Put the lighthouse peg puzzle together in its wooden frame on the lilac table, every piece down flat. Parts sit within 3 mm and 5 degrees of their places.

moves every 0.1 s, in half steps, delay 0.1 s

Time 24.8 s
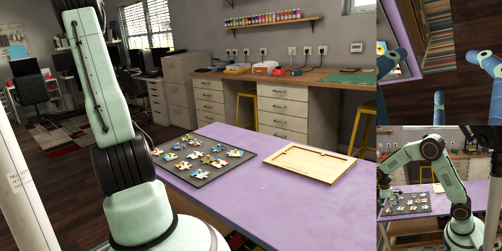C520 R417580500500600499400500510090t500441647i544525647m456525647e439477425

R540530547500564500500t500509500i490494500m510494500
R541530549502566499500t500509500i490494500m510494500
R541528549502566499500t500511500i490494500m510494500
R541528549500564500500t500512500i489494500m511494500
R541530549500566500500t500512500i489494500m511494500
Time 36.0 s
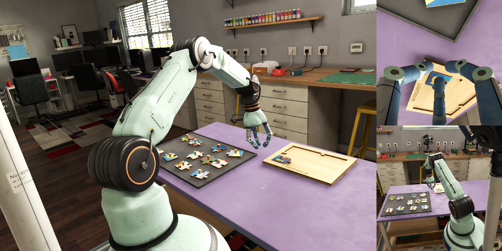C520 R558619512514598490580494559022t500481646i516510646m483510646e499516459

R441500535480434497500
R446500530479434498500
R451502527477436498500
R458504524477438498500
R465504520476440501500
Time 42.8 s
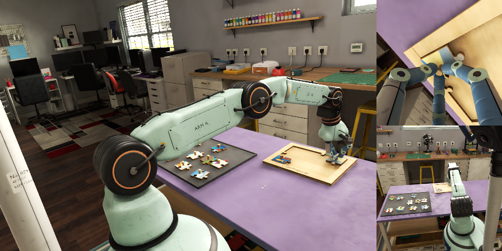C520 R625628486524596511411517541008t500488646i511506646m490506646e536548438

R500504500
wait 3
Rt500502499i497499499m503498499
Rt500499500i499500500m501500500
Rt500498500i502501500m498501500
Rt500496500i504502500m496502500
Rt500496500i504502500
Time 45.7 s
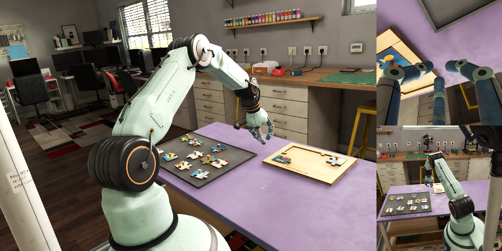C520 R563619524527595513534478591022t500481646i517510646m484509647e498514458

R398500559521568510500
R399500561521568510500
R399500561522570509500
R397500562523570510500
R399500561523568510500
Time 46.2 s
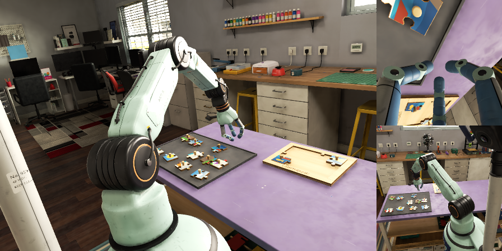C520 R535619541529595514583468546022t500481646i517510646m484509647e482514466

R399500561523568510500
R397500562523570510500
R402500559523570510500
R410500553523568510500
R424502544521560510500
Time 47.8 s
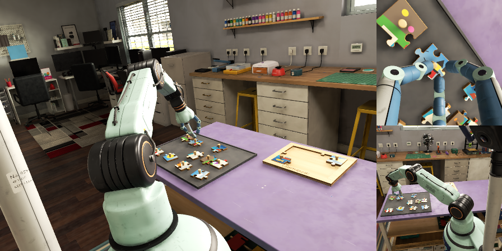C520 R492621567530594516581483444022t500481646i517510646m484509647e461529477

R501528502
R500526500
R500520500
R500510500
R500504500
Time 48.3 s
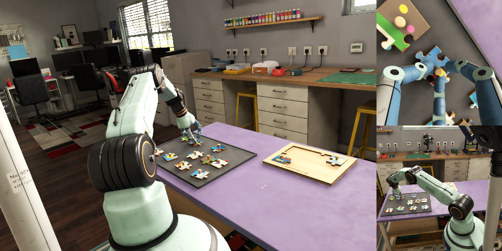C520 R492628567530594516581483444022t500481646i517510646m484509647e462533478

hold
hold
Rt500504500i497498500m504498500
hold
Rt500504500i497498500m504497500
Rt500504500i496498500m504497500
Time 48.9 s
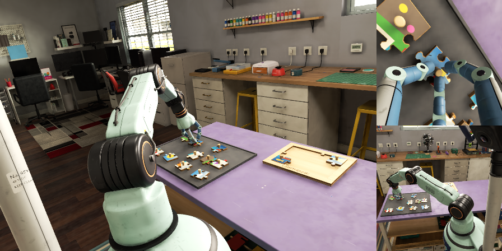C520 R492628567530594516581483444017t500484646i515509646m486508647e462534478

Rt500504500i496498500m504497500
Rt500502500i496498500m503499500
Rt500499500i496498500m500500499
Rt500503499i498498499m504497498
Rt500506498i495497497m508495496
Rt500505498i497498497m507496497
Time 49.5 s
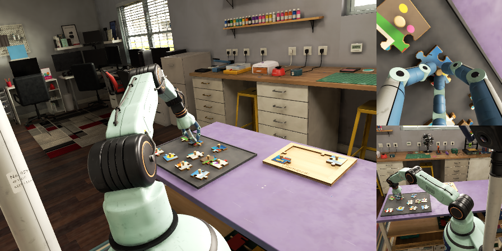C520 R492628567530594516581483444009t500487647i511506647m489506647e462534478

R500498500i496498497m505497497
R502482499
R505464497m505496497
R528448484
R556444469498500501500
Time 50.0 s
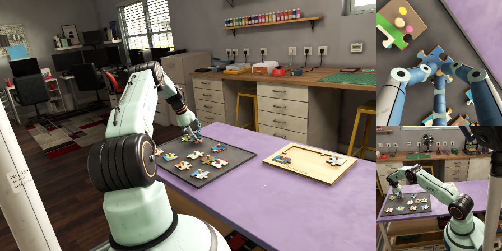C520 R493623567530594516581483444008t500488647i510506646m490506647e462531478

R586460454
R607486441499500503500
R616498436499498503500
R613500435
R616500436498500501500
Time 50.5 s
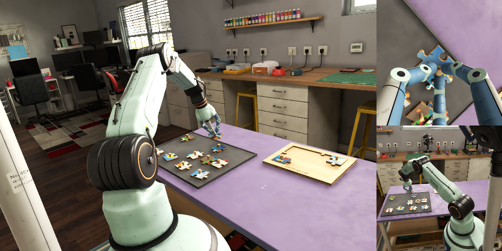C520 R519616552529595516582484445008t500488647i510506646m490506647e473517470

R617500435496500502500
R617500435
R616500436498498501500
R614500437
R614500437498500501500i497498499m504495498
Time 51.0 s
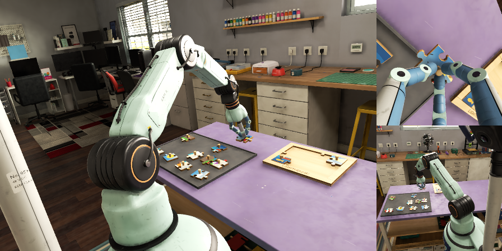C520 R551616534527595515583485446008t500488647i510506646m490506647e489514463

R615500434
R617500435498500501500
R616500436499498503500
R614500437
R616500436498500501500
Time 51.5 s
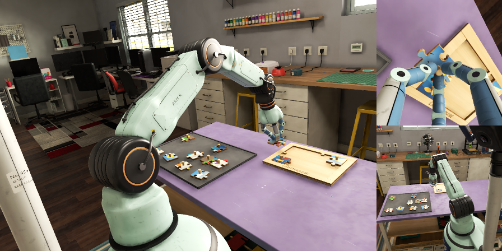C520 R582616516524596514583486447008t500487647i510506646m489505647e507518455

R614500437t500505498i496498498m505497497
R609502440500498500500
R601506444500498500500m506496497
R582520454498500501500t500505497i495497497
R556532469
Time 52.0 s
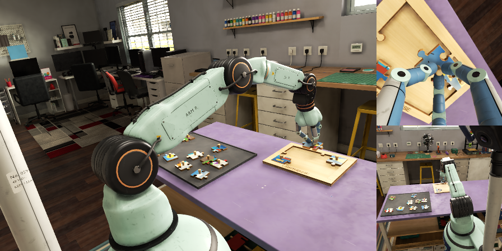C520 R611617500523596513584487447008t500488647i510506646m490505647e525532446

R530534484t500506497m507496496
R511528495
R502516499
R501506502
hold
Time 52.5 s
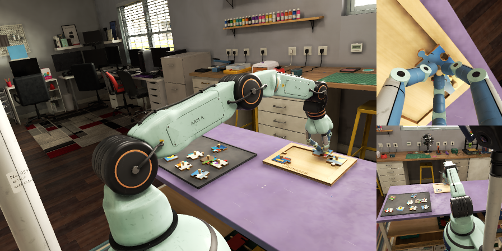C520 R617624497523597512584487447008t500488646i510506646m490505647e531543443

hold
hold
R498502501497498504500
R498502501494498505500
R497504499494500505500
R497504499496500502500
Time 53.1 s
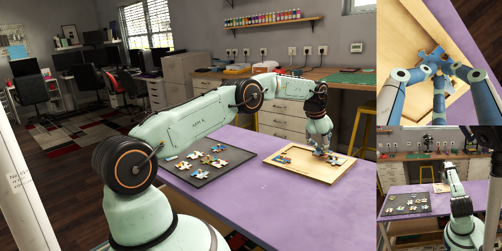C520 R617625497521597510585487448008t500488646i510506646m490505647e532548444

hold
hold
hold
hold
R500498500497500499500
R500500500
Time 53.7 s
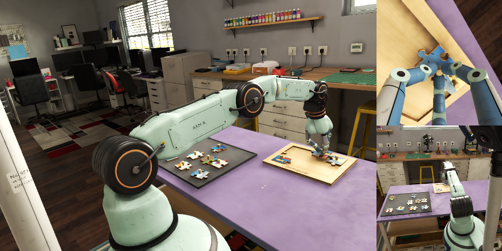C520 R616625497520598509585487449008t500488646i510506646m490505647e532550444

hold
R500506500
R500506500
R500508500
R500508500
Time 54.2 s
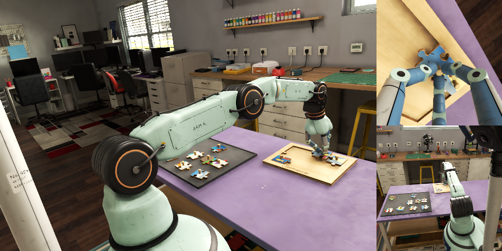C520 R616626497520598508585486449008t500488646i510506646m490505647e532551444

R500510500
R500510500
Ri496496498m507496496
R501506502
R501506502
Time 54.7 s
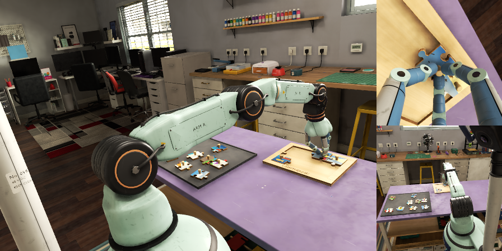C520 R616628496520598508585486449007t500488646i510506646m489506647e532552444

hold
hold
R501498502
R501492502
R500490500
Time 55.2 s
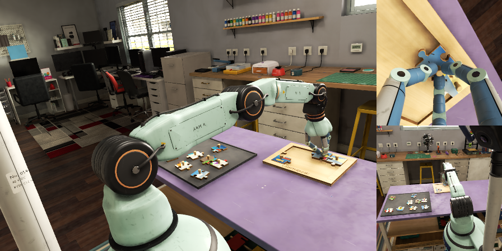C520 R616627497520598508585486449008t500489646i511506646m490506647e532552444

R498488501499500498500
R498490501
hold
hold
Rt500505498i494497497
hold
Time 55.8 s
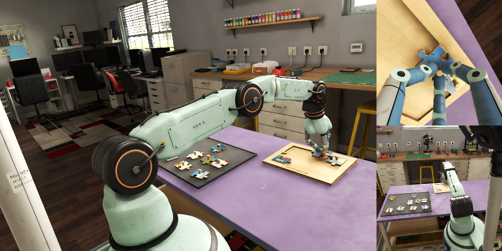C520 R616625497521597507585485449008t500489646i511506646m490506647e532549444

R500500500500502500500
hold
R500500500501504502500
R499500498501504502500
R501500497501504502500
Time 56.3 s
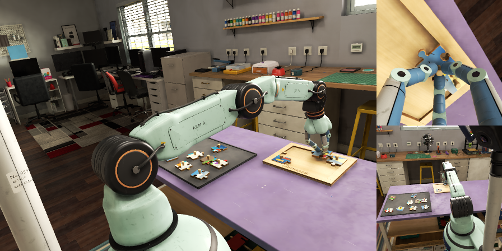C520 R616625497521598507584486447008t500489646i511506646m490506647e532550444

R500498500
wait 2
R500500500
hold
Ri494498497
hold
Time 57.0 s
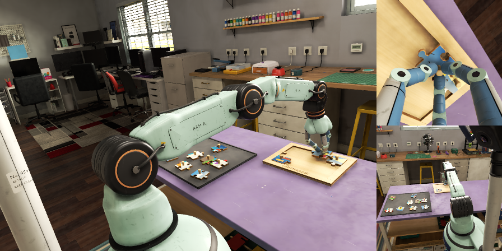C520 R616625497520598507583487446008t500489646i511506646m490506647e532551444

R500500500500498500500
hold
R500500500500498500500
hold
hold
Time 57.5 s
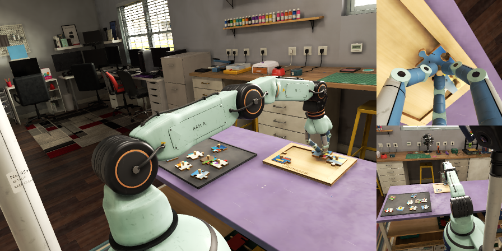C520 R616625497520598507584487447008t500489646i510506646m490506647e532551444

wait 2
R500500500500498500500
hold
R500498500500498500500
R500498500500498500500
R500500500500498500500
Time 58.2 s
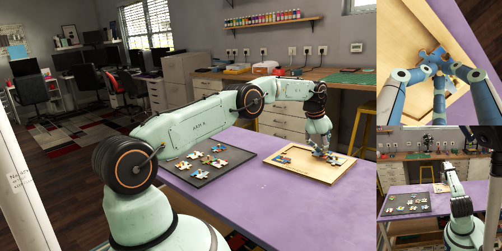C520 R616625497520598508584487448008t500489646i510506646m490506647e532550444

hold
hold
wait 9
Ri493498497
hold
hold
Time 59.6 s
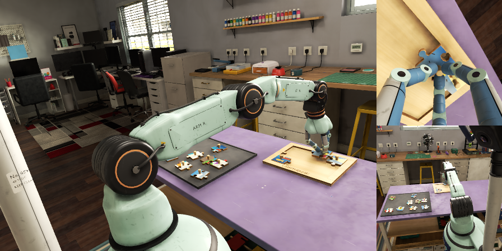C520 R616625497520598508585487449007t500489646i510507646m490506647e532550444

hold
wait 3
R500500500499498498500
hold
R498500501498498501500
R500500500498498501500
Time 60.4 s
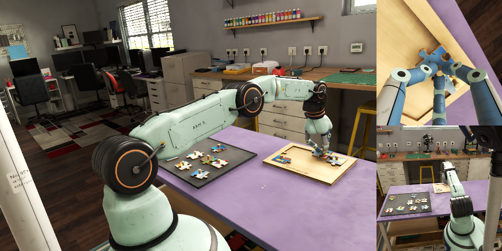C520 R616625497521598508585486450007t500489646i510507646m490506647e532549444

hold
hold
hold
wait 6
Ri493497496m507496497
hold
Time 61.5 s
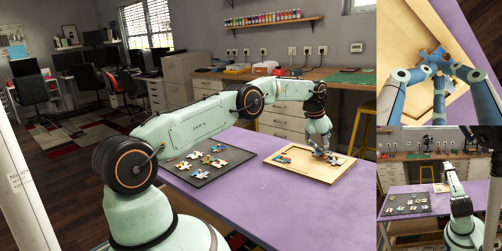C520 R616625497520598507586486450007t500489646i510507646m490506647e532551444

hold
hold
R498502501
R498506501
R500506500
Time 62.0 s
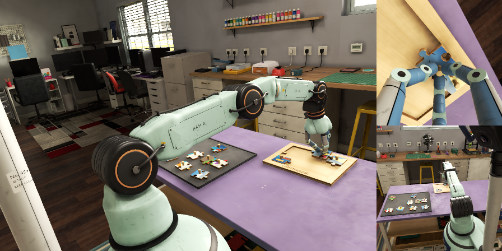C520 R616626497520598507586486450007t500489646i510507646m489506647e532551444

R500508500
R500506500
R500506500
R500506500
R500506500
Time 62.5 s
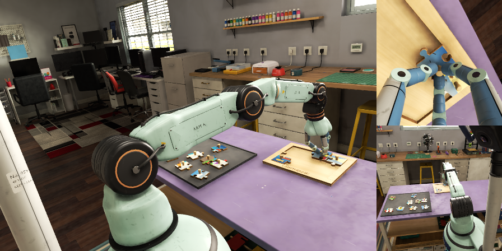C520 R616627497520598507586486450007t500489646i510507646m489506647e532552444

R503504501t499504498i494496497
R503506501
R504508503
hold
R501508502
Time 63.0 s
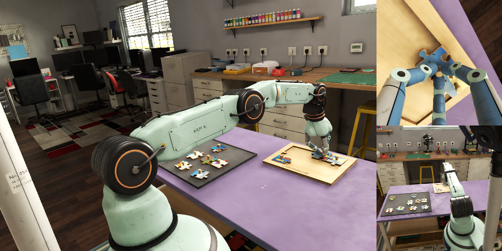C520 R616628497520598507586486450007t500489646i509506645m489506647e533554444

Rt499504498i496497498m509497496
hold
hold
R500502500
R500498500
R500498500500498500500
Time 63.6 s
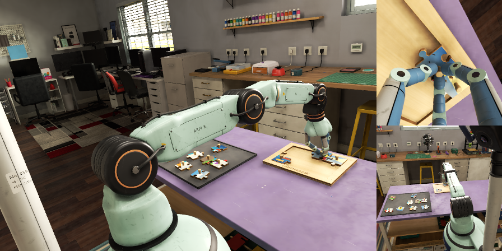C520 R616628497520598507586486450007t500489646i509506646m489506647e532554444

R499500498500496500500
hold
hold
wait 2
R500502500
hold
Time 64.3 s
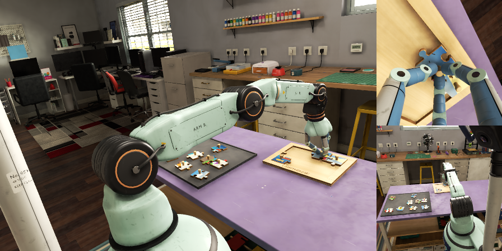C520 R616628497520598507587486452008t500488646i510506646m490506647e532552444

R500504500
R501506502
hold
R501506502
R502508504502500499500
hold
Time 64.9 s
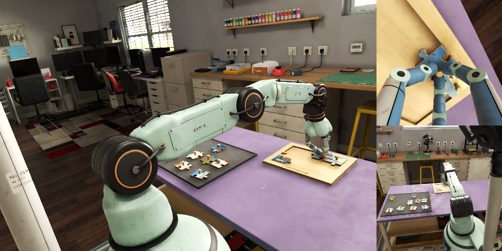C520 R616628497520598507587486452007t500489646i510506646m489506647e532553444

Rt499504499m508495496
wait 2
Rt499503498i497499498m507496496
R501506502t500502499i498500499m506497497
Ri499500500m505497497
Rt500501500m505497498
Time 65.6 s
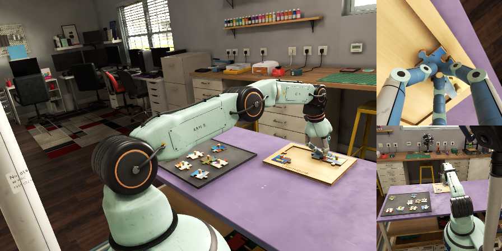C520 R616629497520598508586486452008t500488646i509506645m489506647e532553444

Ri500499500m504497498
hold
hold
R500502500i501500500m504498498
R498500501
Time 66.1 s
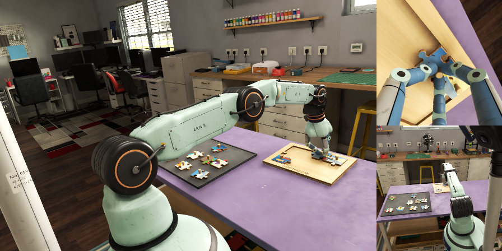C520 R616629497520598508586486452009t500488646i510507646m489506647e532553444

R497500499
Rt500500499i499500500
R499502498m503497499
R500504500t500501500
R500504500t500501500m502498499
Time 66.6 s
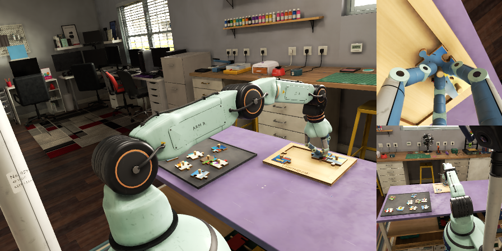C520 R616629496520598508586486452009t500487646i512507647m490506647e532550444

R501506502i499499499
R501508502
R501508502
hold
hold
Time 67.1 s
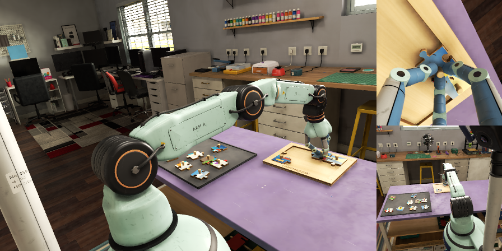C520 R616629497520598508586486452009t500488646i512508646m490507647e532552444

R501504502t500502499i494496497m506495497
R500500500t500504499i492495496m507494496
hold
R500498500m507495496
Rt500503499i494497497m506496497
Rt500502499i495497498m505496498
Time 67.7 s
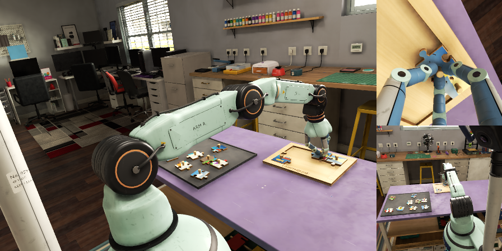C520 R616628497520598508587486452008t500489646i511507646m490506647e532551444

hold
Rm505497497
hold
hold
hold
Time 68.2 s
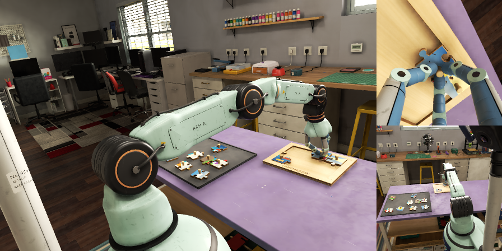C520 R616628497520598508586486452008t500488646i511506646m490506647e532551444

R499500498503498501500
hold
R499500498501500502500
R500504500
R500506500
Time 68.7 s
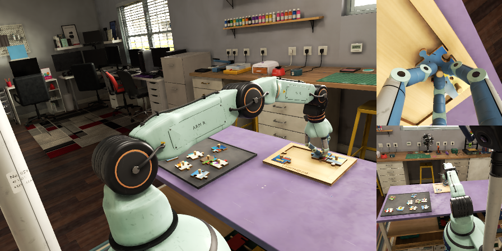C520 R616629496519598509587487452008t500488646i511506646m490506647e532550444

R500506500
R501508502t500503499i494496497m506496497
R501510502t500504498i493496496m507495496
R501510502
hold
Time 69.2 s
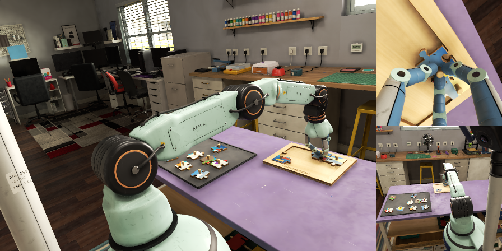C520 R616629496519598510587487452007t500489646i510507646m490506646e532551444

R501510502
hold
hold
R501508502500498500500
R501506502500496500500
R502506504
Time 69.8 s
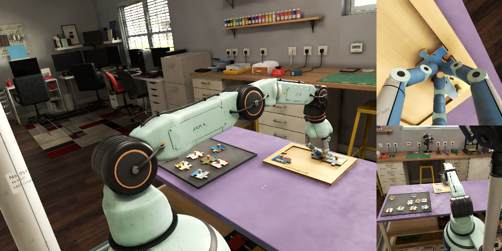C520 R616629496519598510587488453007t500489646i510507646m490506646e533551444

hold
R502506504
R504508503
hold
R502508504
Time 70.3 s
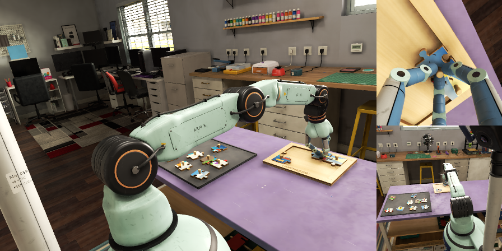C520 R616629497519598510588488454007t500489646i510507646m490505646e533553443

Ri492495495m507497497
R501506502
hold
hold
Rt500502500i496497498m503499499
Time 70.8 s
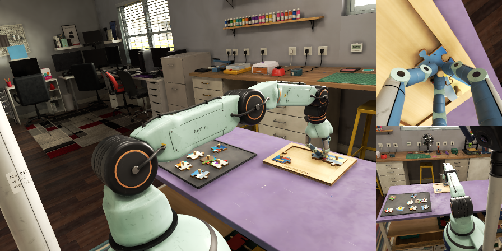C520 R617629497519598510588488454008t500489646i511507646m490506646e533555443

Rt500499500i499500500m500499500
Rt500498500i502501500m498501500
Rt500495500i503502500m496502500
Rt500493500i505502499m493504500
Rt500492502i504502500m492504501
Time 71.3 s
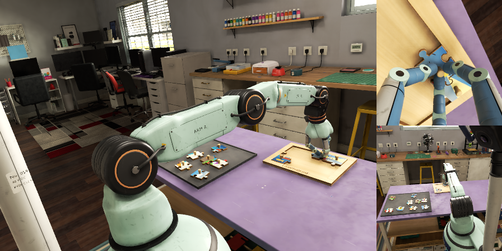C520 R617630497519598510588488454010t500488645i513508647m489506646e533555443

Rt500491502i502501500m492504501
Rt500492503m494504502
R500496500t500492503m495503502
R498484501t500494502
R487466500500498500500t500503499i494496497m506497497
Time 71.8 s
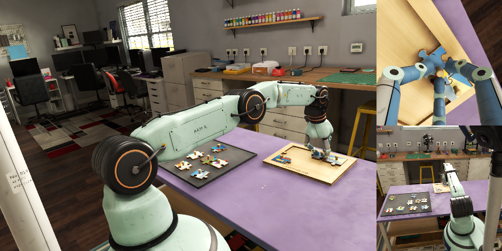C520 R617629497519598510588488454024t500480646i516510646m482511646e533554443

R463450499501492502500t500512495i488493493m514492493
R430454495501486506500t500516493i483490490m519489490
R399476491500482509500t500500501i502501501m499500501
R383492490501478511500t500492504i511506506m491505505
R377498489502476513500m491506505
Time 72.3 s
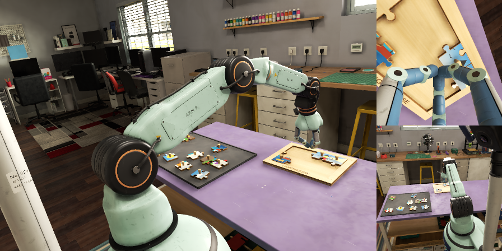C520 R603620496515598512592491462001t500489643i506503641m492504641e525528444

R376500490502476513500
R378502491502478513500
R378502491503476514500
R378502491503476514500
R378502491504476512500
